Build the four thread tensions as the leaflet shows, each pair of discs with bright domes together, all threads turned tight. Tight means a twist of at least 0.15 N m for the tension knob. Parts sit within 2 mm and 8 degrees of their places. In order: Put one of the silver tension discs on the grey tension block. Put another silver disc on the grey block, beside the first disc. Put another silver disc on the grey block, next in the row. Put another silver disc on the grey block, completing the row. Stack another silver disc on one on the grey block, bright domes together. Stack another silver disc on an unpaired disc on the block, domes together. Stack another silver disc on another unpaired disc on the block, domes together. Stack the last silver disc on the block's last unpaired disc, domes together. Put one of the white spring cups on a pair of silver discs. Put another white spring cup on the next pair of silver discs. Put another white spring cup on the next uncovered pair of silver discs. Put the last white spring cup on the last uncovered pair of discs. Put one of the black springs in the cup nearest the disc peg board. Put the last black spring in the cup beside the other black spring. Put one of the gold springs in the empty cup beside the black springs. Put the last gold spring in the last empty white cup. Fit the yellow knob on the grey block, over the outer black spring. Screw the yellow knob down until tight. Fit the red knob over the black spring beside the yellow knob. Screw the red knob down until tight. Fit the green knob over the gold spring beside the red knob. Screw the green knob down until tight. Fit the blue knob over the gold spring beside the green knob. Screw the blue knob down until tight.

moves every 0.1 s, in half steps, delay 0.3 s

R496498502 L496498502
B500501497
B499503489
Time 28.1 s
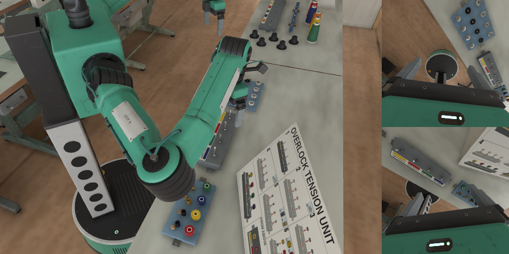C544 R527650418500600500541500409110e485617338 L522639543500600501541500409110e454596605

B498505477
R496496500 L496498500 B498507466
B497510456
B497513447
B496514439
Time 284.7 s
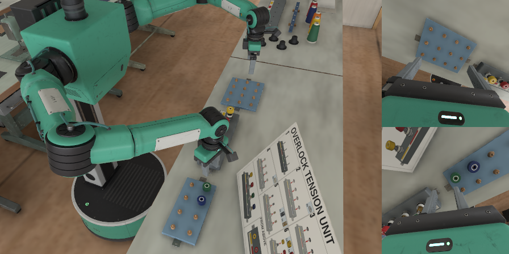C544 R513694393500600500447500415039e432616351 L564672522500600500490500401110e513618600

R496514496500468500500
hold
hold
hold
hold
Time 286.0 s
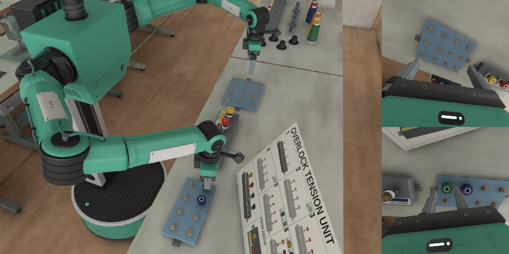C544 R511699389500600500490500400039e430619350 L564672522500600500490500401110e513618600

R492530495
R496526498
R498526500
R498522502
R498512500
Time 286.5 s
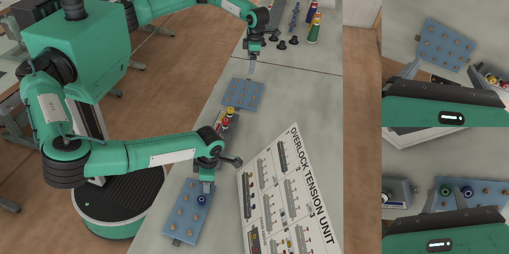C544 R511705388500600500490500400039e430622349 L564672522500600500490500401110e513618600

hold
hold
R498498500500500500495
hold
R498498502500500500495
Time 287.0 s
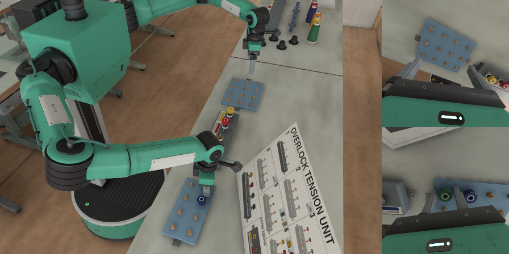C544 R511708388500600500490500400039e430623349 L564672522500600500490500401110e513618600

hold
R498498500498500500495
hold
hold
hold
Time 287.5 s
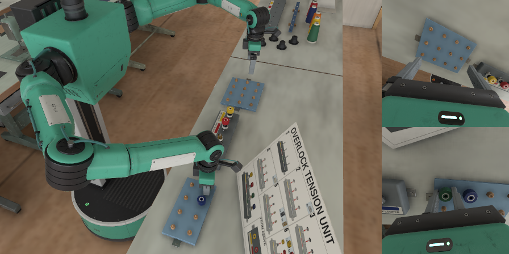C544 R511708388500600500490500400028e431623350 L564672522500600500490500401110e513618600

R498474500502494500495
R498448504502490500500
R503426516500484498500
R506418532500480500500
R516430557500478500500e534468525
R522452580500478500500e550472536
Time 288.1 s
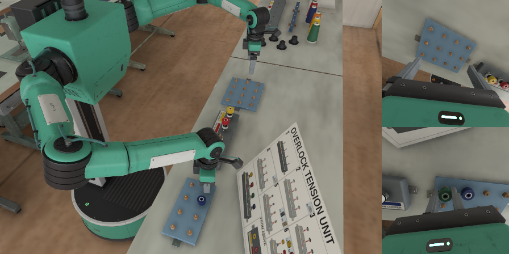C544 R511701388500600500496500400027e429619349 L564672522500600500490500401110e513618600

R525476594500478500500
R527490598500476500500
R527496600500476500500
R525498598500478500500
R525500596500478500500
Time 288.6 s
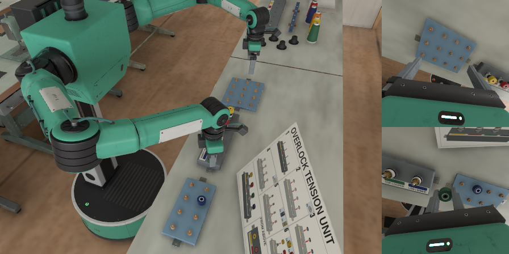C544 R516688407500600500517500401027e441614358 L564673522500600500490500401110e513619600

R524500592502478498500e556502558
R519502578502478498500
R514506557500478500500
R508516533500482500500
R501520512500488498500
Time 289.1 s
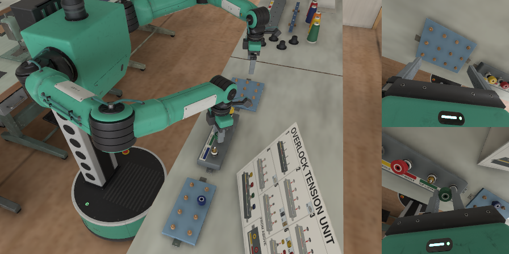C544 R523688433500600500537500407027e456614373 L564672522500600500490500401110e513618600

R498512500500494498500
R496502498
hold
hold
hold
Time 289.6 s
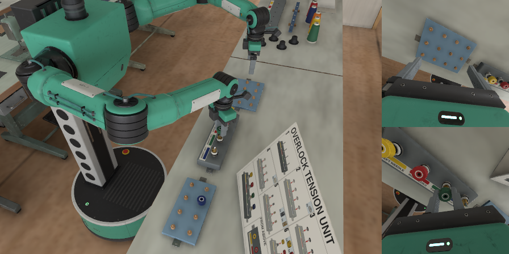C544 R525692439500600500548500412027e459616376 L564672522500600500490500401110e513618600

hold
R498498498
R498498496
hold
hold
hold
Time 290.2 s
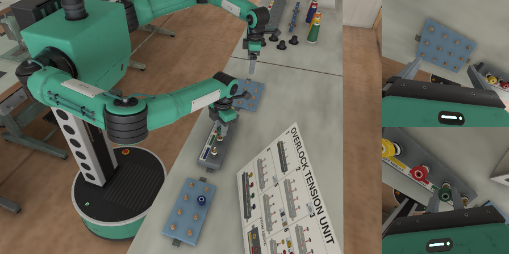C544 R525692439500600500548500412027e459616376 L564672522500600500490500401110e513618600

R496500498
R494502496
R494504496
R496506498
R496508500
R498508500
R498506500
